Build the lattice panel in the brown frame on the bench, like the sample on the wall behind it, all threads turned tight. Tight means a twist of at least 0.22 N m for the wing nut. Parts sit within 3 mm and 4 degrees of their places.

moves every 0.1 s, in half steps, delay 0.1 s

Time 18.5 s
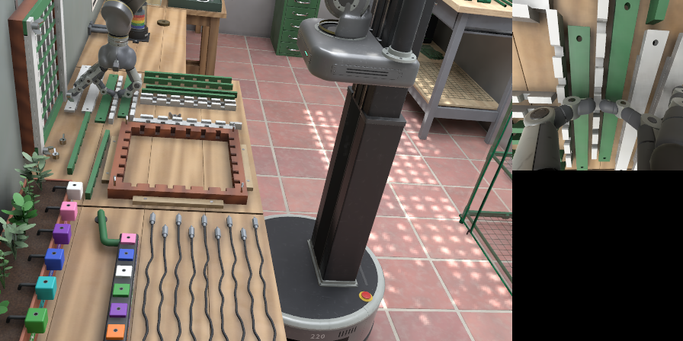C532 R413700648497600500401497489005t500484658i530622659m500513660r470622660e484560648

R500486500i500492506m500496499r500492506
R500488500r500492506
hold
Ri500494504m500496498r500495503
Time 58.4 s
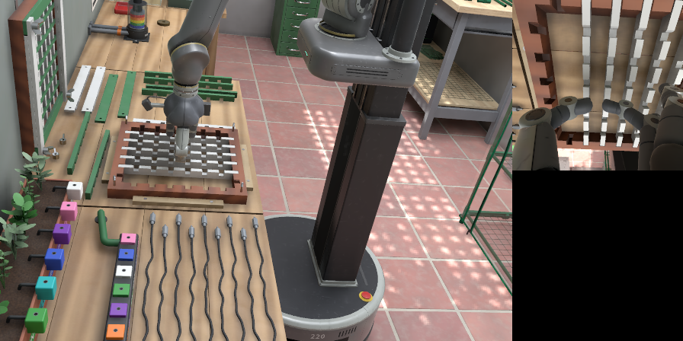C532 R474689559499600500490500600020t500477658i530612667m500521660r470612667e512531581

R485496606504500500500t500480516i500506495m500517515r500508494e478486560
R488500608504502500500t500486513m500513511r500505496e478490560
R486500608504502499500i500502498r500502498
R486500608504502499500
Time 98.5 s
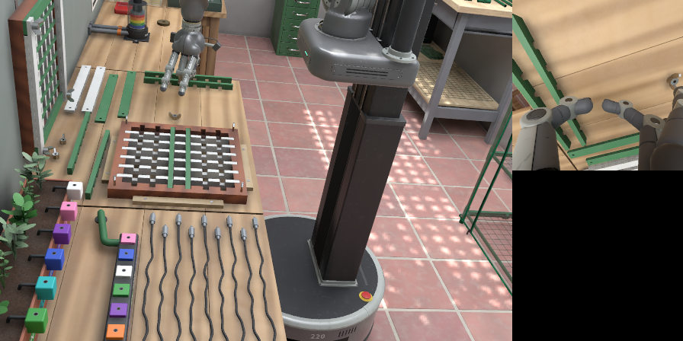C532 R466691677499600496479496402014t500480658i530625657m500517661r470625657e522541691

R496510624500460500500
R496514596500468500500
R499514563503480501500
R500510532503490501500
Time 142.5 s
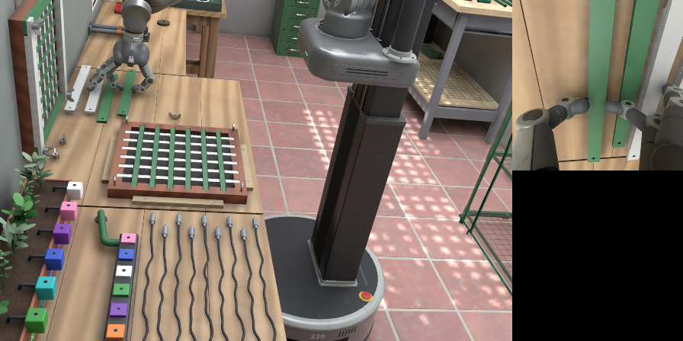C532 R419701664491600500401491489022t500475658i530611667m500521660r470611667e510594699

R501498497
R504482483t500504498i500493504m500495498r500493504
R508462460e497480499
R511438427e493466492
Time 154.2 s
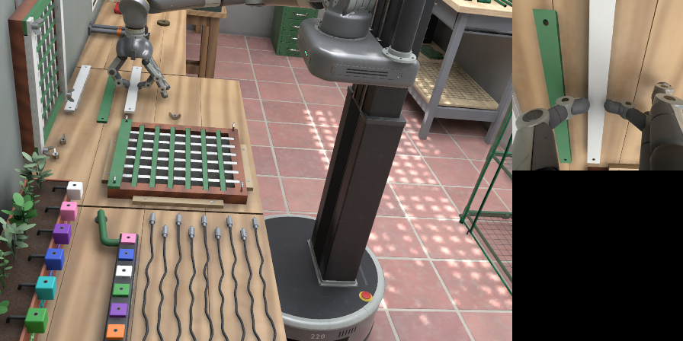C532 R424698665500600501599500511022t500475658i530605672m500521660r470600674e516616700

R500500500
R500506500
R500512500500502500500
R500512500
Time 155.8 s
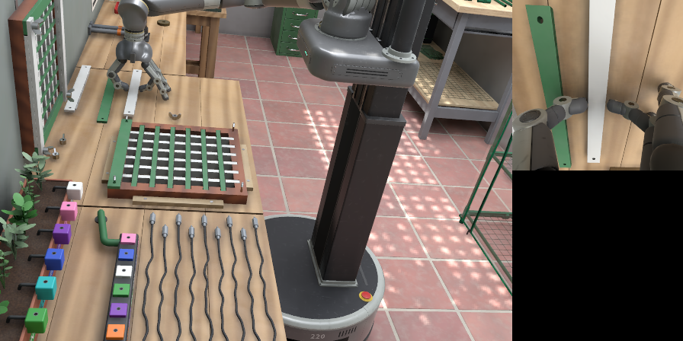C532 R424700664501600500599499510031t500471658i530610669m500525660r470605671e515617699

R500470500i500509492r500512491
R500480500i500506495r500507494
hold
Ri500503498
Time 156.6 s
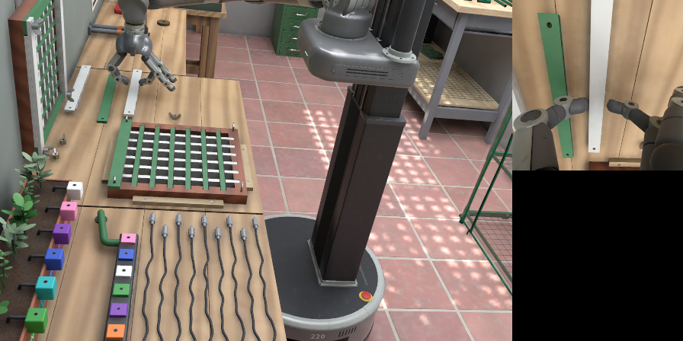C532 R424695664501600500599499510030t500472658i530624657m500525660r470622660e515613700

R442504460e441498448
R424506448501500497500e424496424
R434508457501500497500e437496430
R457510472e460500451
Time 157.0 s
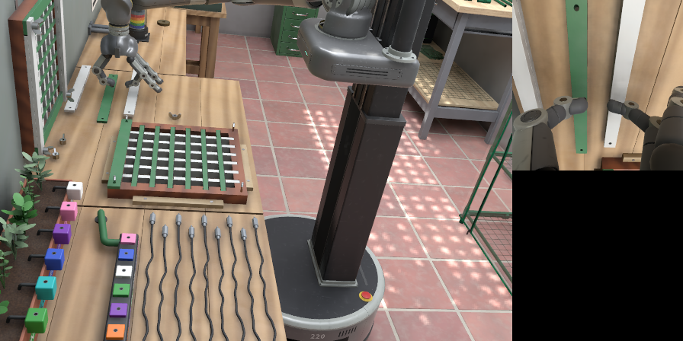C532 R412696656503600500599497511030t500472658i530624658m500525660r470622660e503613688

R480508488e482504477
Re496504495
hold
hold
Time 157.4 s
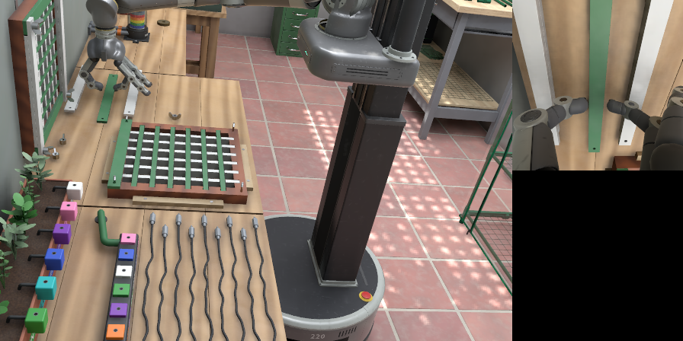C532 R406697653504600500599496511030t500472658i530624658m500525660r470622660e497613681

R500504500500500500500
R500512500
R500520500
R501524502
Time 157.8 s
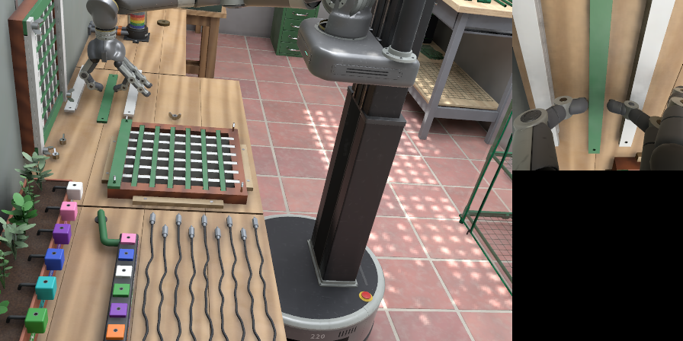C532 R406698653504600500599496511030t500472658i530624658m500525660r470622660e497614681

R500520500
R500514500
hold
R500502500
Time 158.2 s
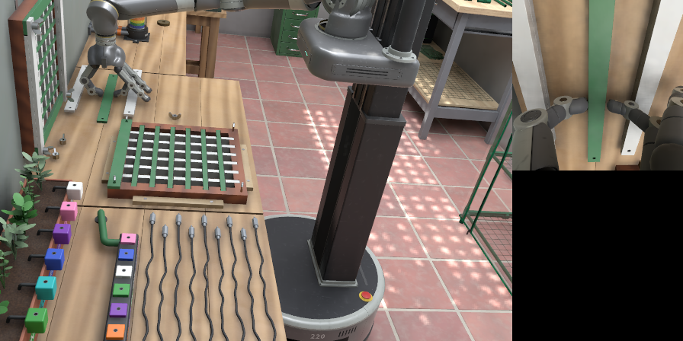C532 R406703653504600500599496511030t500472658i530624658m500525660r470622660e497616680

Rt500504500m500496500r500503497
Rt500505500m500495500
R500500500500498500500m500495500
Rt500501500m500498500
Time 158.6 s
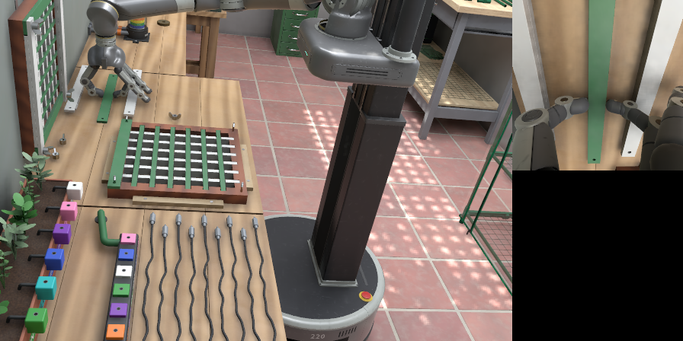C532 R406703653503600500599497511025t500475658i530624658m500523660r470622660e497616680

Rt500500499i500499500m500497498r500502498
Rt500501498i500496503m500495497r500499501
R500498500i500494505r500496503
R500492500t500503499i500495504m500496499r500495504
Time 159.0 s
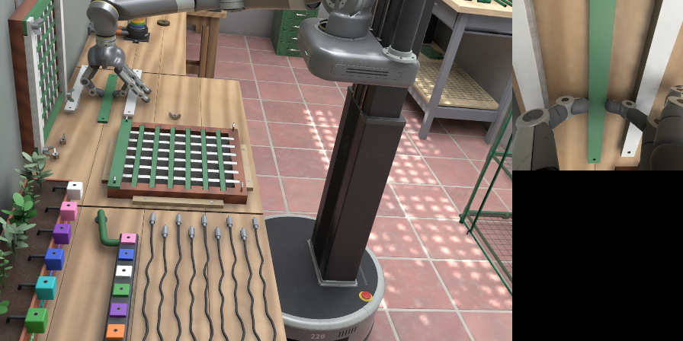C532 R406703653503600500599497512023t500475658i530620661m500521660r470620661e497616680

R500486500i500497502r500495504
Rr500494505
R500496500m500496499r500495503
Ri500502498m500495498r500498501
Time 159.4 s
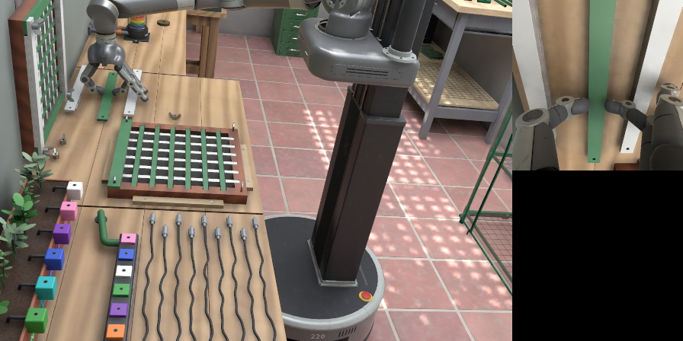C532 R406701653503600500599497512022t500475658i530610669m500521660r470615666e497615680

Rr500499501
R500496500t500503499r500495503
R500484500r500495503
R500472500r500499501
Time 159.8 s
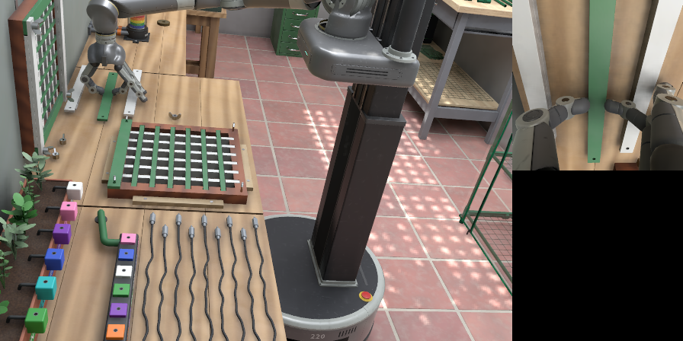C532 R406701653503600500599497512022t500475658i530607671m500521660r470611668e497615681

R502466499r500498501e503488507
R502468499
R500482500r500501499
Rr500499500
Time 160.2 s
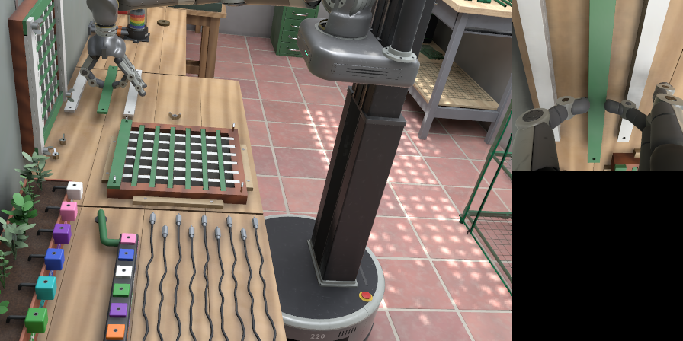C532 R407694653503600500599497512022t500475658i530606671m500521660r470606671e498612682

R500500500
hold
Rr500497502 B499500500
B492500500
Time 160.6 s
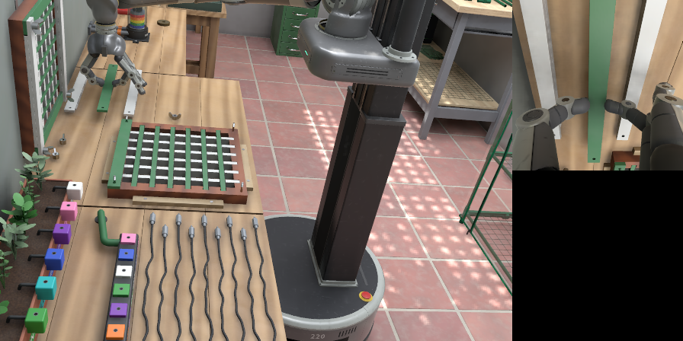C532 R407694653503600500599496512022t500475658i530606671m500521660r470605671e497611682

B482500500
B478500500
B485500500
hold
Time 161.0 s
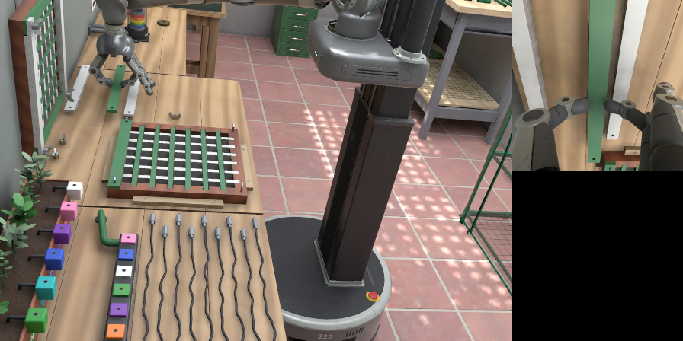C532 R414693653503600500599497512022t500475658i530606671m500521660r470603673e504611683

hold
hold
hold
hold
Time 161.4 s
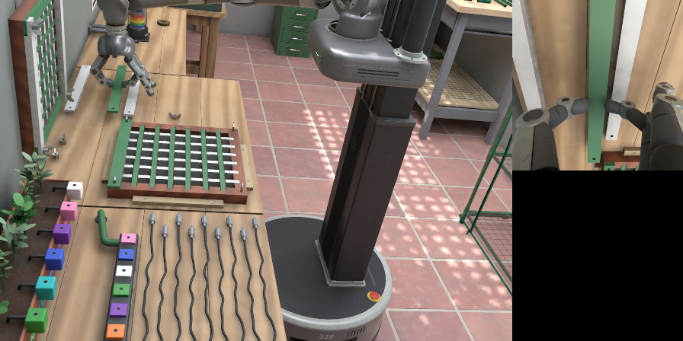C532 R414694653503600500599497512022t500475658i530606671m500521660r470603673e505612683

hold
R510482492500492500500
R523462482500480500500
R539456468500466500500
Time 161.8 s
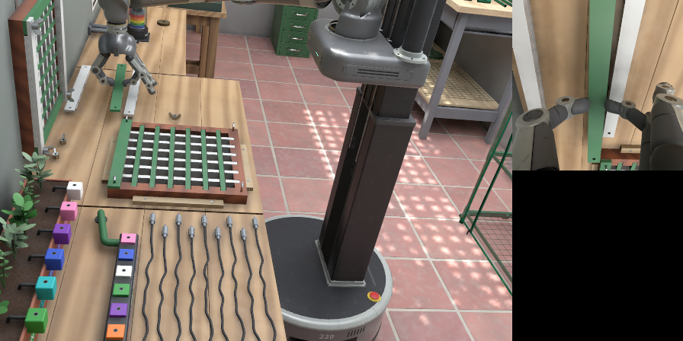C532 R415691652503600501599497517022t500475658i530606671m500521660r470603673e505611684

R551462455500452500500
R559476447499444498500e518484525
R565492447499442498500
R566502444499442498500
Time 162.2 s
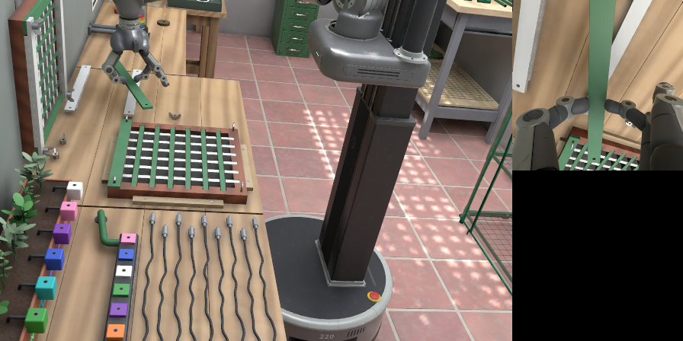C532 R427684642502600502585497552022t500475658i530606671m500521660r470603673e509605690

R565500445499440498500
R565498445499440498500e509486512
R565500445499442498500e508490510
R565500445499442498500e505488507
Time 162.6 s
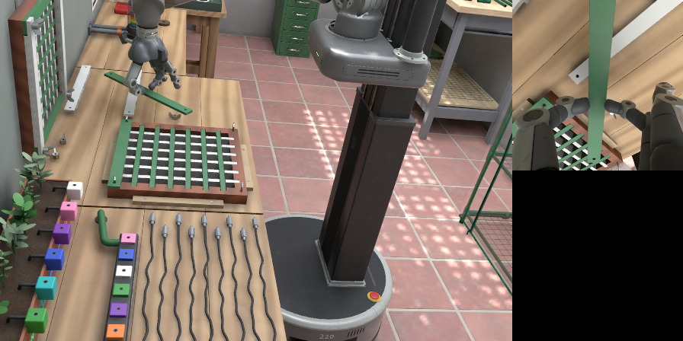C532 R442684630501600503553497585022t500475658i530606671m500521660r470603673e512602694

R565498445500440500500e501484504
R565500445500442500500e498482501
R565500445499442498500e494486496
R563500446499442498500e490484491
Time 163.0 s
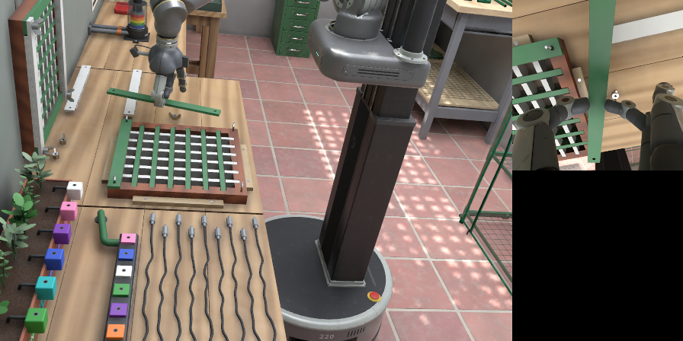C532 R456684618499600504510496599022t500475658i530606671m500521660r470603673e513598695

R565500445499442498500e490486491
R565498445499442498500e487484488
R565500445499440498500e483484483
R565500445499440498500e481488479
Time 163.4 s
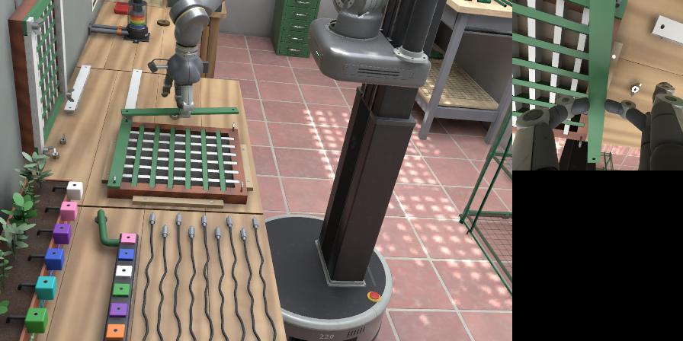C532 R471684605498600503464496593022t500475658i530606671m500521660r470603673e510595693

R565498445500442500500
R565500445500442500500
R566502444499442498500
R565500445499442498500e471492464
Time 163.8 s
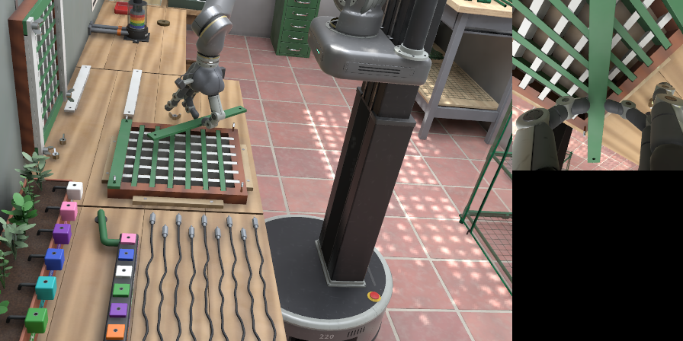C532 R485684593497600503426496567022t500475658i530606671m500521660r470603673e505591686

R565498445499440498500e472494460
R565498445499440498500
R563500446500442500500
R562504448500444500500
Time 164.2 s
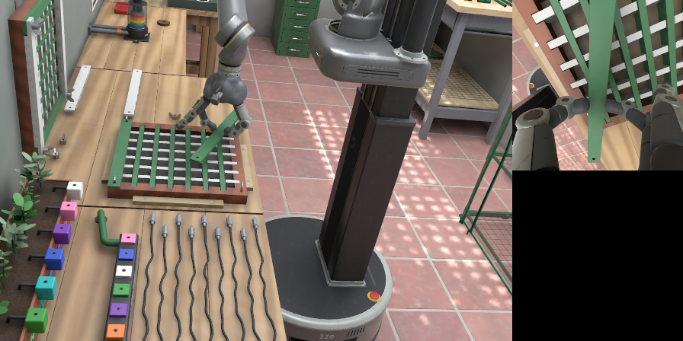C532 R500684581496600501404496526022t500475658i530606671m500521660r470603673e498588676

R557510454499450498500
R542514464499462498500e480510460
R526512477497476499500e490512474
R512506491499490498500e496506489
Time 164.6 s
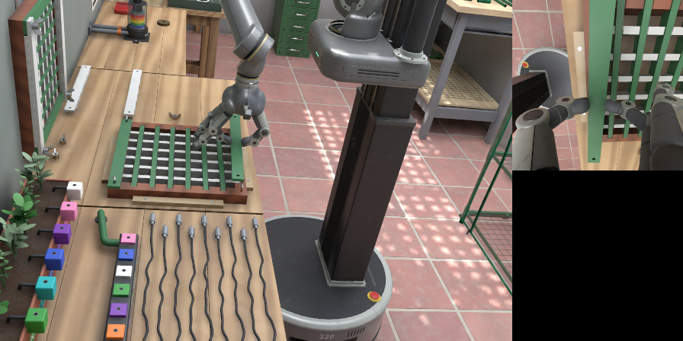C532 R511687571496600500400496492022t500475658i530606671m500521660r470603673e492587663

R504502499500498500500
hold
hold
R501504502
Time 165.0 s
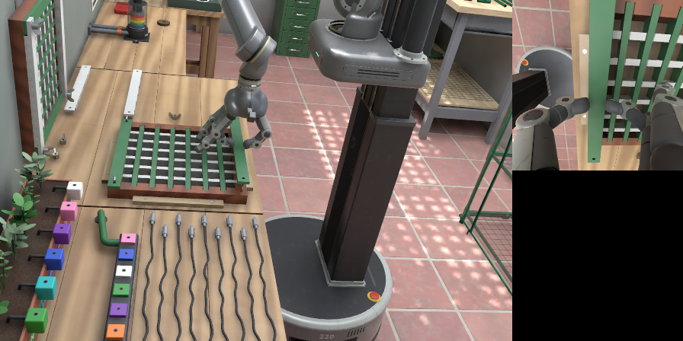C532 R512687571496600500401496489022t500475658i530606671m500521660r470603673e491587662

R501508502499500498500
R498508501
R498506501
hold
